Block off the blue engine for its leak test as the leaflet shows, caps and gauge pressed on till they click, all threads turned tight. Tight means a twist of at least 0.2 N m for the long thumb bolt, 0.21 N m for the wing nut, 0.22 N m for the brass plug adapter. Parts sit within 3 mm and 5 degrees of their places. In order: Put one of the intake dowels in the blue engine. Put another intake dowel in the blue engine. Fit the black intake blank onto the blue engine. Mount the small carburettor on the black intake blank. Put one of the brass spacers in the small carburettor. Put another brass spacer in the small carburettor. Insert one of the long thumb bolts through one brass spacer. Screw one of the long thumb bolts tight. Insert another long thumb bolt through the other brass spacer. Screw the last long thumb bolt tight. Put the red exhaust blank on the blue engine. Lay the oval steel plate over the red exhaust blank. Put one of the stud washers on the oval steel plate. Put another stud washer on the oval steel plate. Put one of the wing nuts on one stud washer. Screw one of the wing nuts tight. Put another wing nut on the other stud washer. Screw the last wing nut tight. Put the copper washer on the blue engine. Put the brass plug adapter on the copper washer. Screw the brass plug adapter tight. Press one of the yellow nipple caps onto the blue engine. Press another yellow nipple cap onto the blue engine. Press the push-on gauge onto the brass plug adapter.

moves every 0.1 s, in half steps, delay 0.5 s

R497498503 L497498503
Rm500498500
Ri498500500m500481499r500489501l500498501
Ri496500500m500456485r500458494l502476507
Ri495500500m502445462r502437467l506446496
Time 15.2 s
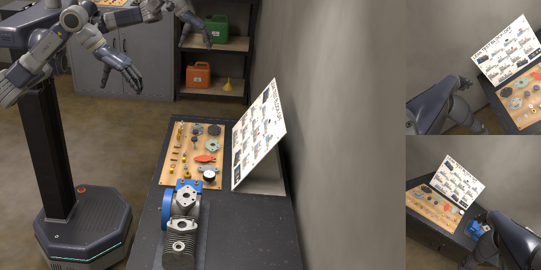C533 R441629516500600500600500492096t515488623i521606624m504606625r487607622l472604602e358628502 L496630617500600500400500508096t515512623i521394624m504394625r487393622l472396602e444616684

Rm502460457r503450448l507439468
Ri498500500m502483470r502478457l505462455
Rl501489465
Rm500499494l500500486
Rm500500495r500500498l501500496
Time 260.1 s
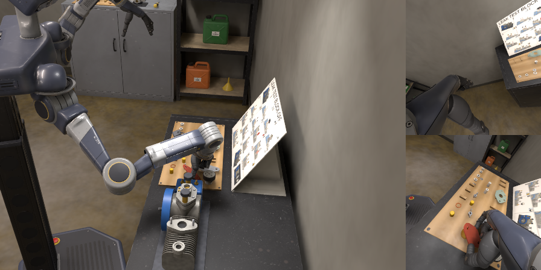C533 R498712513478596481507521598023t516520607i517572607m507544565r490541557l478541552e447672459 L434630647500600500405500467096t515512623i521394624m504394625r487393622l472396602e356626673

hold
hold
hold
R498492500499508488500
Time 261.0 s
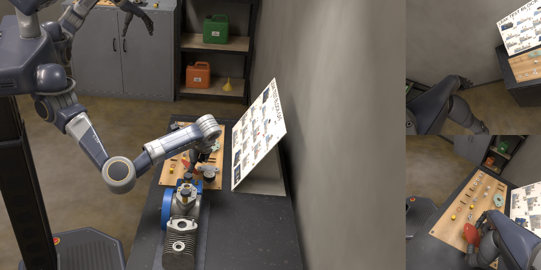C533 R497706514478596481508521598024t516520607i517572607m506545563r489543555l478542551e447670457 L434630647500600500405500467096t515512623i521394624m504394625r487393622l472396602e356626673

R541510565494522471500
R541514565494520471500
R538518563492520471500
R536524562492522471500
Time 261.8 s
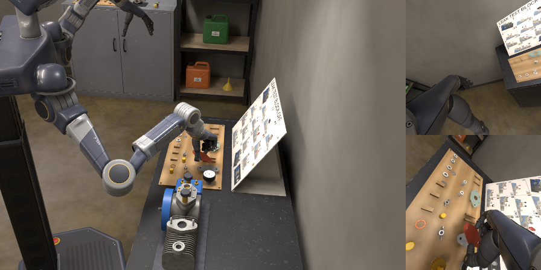C533 R509706531515596478545514588024t516520607i517572607m506545563r489543555l478542551e446674459 L434630647500600500405500467096t515512623i521394624m504394625r487393622l472396602e356626673

R502520502
R500508498500500498500
hold
hold
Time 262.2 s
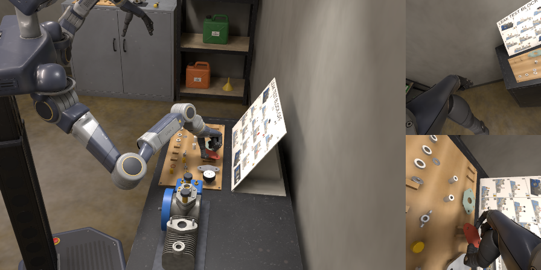C533 R517713543528590468559510580024t516520607i517572607m506545563r489543555l478542551e451676470 L434630647500600500405500467096t515512623i521394624m504394625r487393622l472396602e356626673

R498504500
R498508500e502496500
R500506498
hold
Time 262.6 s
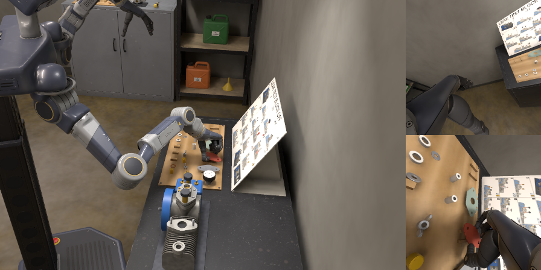C533 R518716544530590467560509579024t516520607i517572607m506545563r489543555l478542551e451678472 L434630647500600500405500467096t515512623i521394624m504394625r487393622l472396602e356626673

R498500498
hold
hold
R498500498
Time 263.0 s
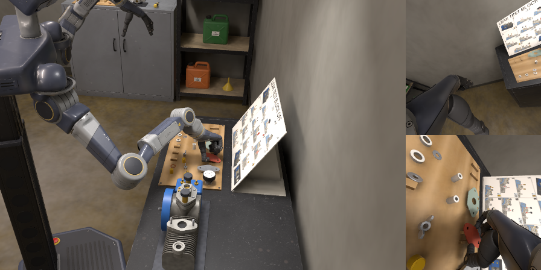C533 R518718544530590467560509579024t516520607i517572607m506545563r489543555l478542551e451678472 L434630647500600500405500467096t515512623i521394624m504394625r487393622l472396602e356626673

R498502498
R498502498
R498502498
R500504498
R500504498
hold
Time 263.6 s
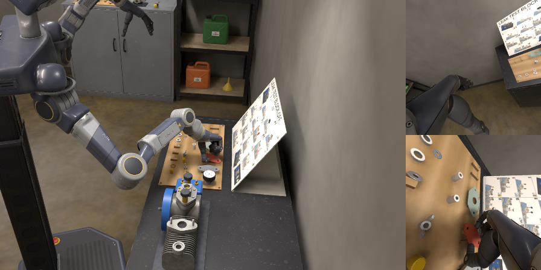C533 R518718544530590467560509579024t516520607i517572607m506545563r489543555l478542551e451678472 L434630647500600500405500467096t515512623i521394624m504394625r487393622l472396602e356626673

hold
hold
hold
hold
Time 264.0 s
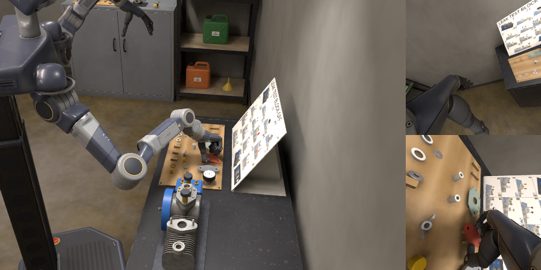C533 R518718544530590467560509579023t516521606i517572607m506545563r489543555l478542551e450678472 L433630647500600500405500467096t515512623i521394624m504394625r487393622l472396602e356626673

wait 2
R500500498t501502500i500497500
Rt500501500i500499500
R500502498t500498500i500501500
Rt498497500i500503500
Rt498496501i500504500
Rt499494503i499506503m500499503r500499502l500499501
Rt501495504m500499506r501496504l501497503
Ri499503503r500499505l501497504
Rt501499501i499503502m500500506r500499503l501499506
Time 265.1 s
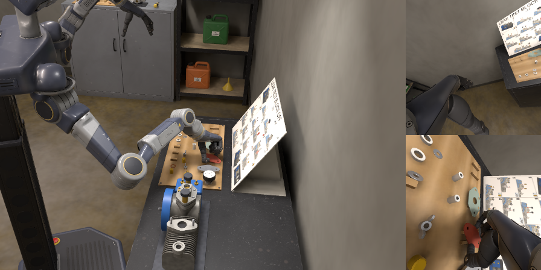C533 R518718544530590467560509579025t516520606i517574608m506545563r489543555l478542551e451678472 L434630647500600500405500467096t515512623i521394624m504394625r487393622l472396602e356626673

Ri499503502m500499505r500501505l501500505
Rm500499504
R500500498l500500502
Rm500500501r500500502
